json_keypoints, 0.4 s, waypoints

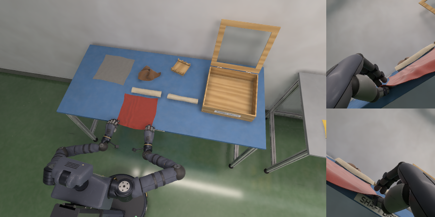R 561 -219 870, 86 11 -50, 50 7 86, 9, tips 15 31 124, 21 55 126, 4 56 125, -13 49 121, -28 54 110. L 561 31 871, 85 -12 -50, -50 7 -86, 6, tips 15 -32 126, 21 -54 126, 4 -52 126, -13 -53 122, -28 -55 109. Base. Camera -5 -507 2341, 45 12 -88, 20 -98 -4
{"right": {"points": [458.8, -233.0, 930.9, 554.1, -220.3, 857.7, 568.8, -218.4, 883.1], "thumb": [15.3, 30.9, 124.0], "index": [21.3, 54.6, 125.6], "middle": [4.0, 56.1, 125.2], "ring": [-12.6, 49.3, 121.5], "little": [-28.1, 54.4, 109.6]}, "left": {"points": [458.6, 45.4, 931.2, 554.6, 31.6, 859.3, 567.7, 29.7, 882.0], "thumb": [14.9, -31.5, 126.0], "index": [21.0, -54.0, 125.7], "middle": [3.9, -51.6, 125.8], "ring": [-12.7, -52.9, 121.7], "little": [-27.9, -55.1, 109.3]}, "base": [0.0, 0.0, 0.000]}

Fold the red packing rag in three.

{"right": {"points": [459.3, -233.1, 930.3, 556.3, -220.1, 859.9, 567.6, -218.6, 879.5], "thumb": [15.3, 30.3, 123.8], "index": [21.4, 47.2, 124.7], "middle": [3.9, 48.0, 125.3], "ring": [-12.5, 47.0, 121.2], "little": [-27.1, 48.5, 109.6]}, "left": {"points": [460.8, 45.7, 931.4, 558.6, 31.7, 862.6, 568.6, 30.3, 879.9], "thumb": [14.9, -44.9, 123.4], "index": [21.0, -48.9, 124.6], "middle": [3.9, -46.6, 124.8], "ring": [-12.8, -46.8, 121.8], "little": [-28.0, -48.6, 109.3]}}
